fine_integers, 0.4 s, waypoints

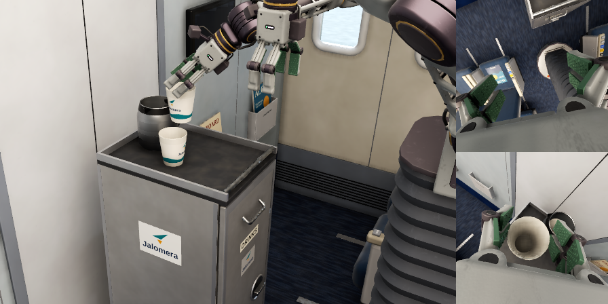R 751 131 1242, 67 28 -68, 38 -92 -1, 72. L 435 263 1347, 0 0 -100, 0 -100 0, 112. Camera 49 1181 1710, 41 -78 -47, -88 -48 3
75137,13111,124229,-26920,-5312,-11637,7236,43465,26327,134715,31407,16,-21,11200

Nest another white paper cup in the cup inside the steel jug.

87743,6328,125479,-26899,-5301,-11689,7215,43456,26344,134711,31414,15,-11,11200
